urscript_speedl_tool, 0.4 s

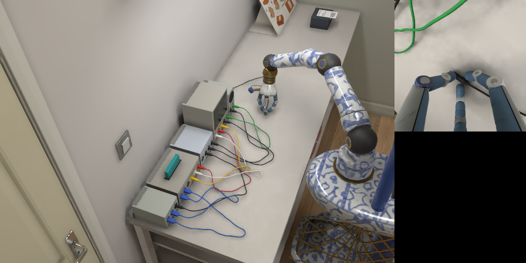R 232 1450 1561, -9 96 -27, 27 28 92, 20, tips 0 -18 146, 16 9 146, -16 9 146. Base. Camera 2287, -6 71 70, 100 8 0

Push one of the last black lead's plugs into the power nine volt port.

speedl(in_tool([0.000, -0.014, 0.002, -0.07, -0.01, 0.00]), a=5)
rq_move(217)
set_thumb([0.000, 0.000, 0.000])
set_index([0.000, 0.000, 0.000])
set_middle([0.000, 0.000, 0.000])
set_base([0.000, 0.000, 0.000])
